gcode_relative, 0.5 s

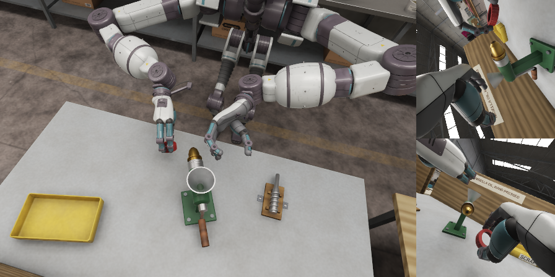R 781 -140 913, 55 28 -79, 78 18 60, 49, tips 21 23 153, 31 91 155, 6 93 154. L 818 81 1048, 89 46 0, -45 89 -9, 70, tips 22 -13 153, 30 -103 155, 6 -103 154. Base. Camera 1185 70 1659, -53 -10 -84, -29 96 7

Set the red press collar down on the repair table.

T1 G91 G1 X51.1 Y-24.0 Z-40.8 A-15.2 B20.4 C13.9 S33.9
T2 G91 G1 X-36.8 Y-106.8 Z-39.7 A0.0 B0.0 C0.0 S69.8
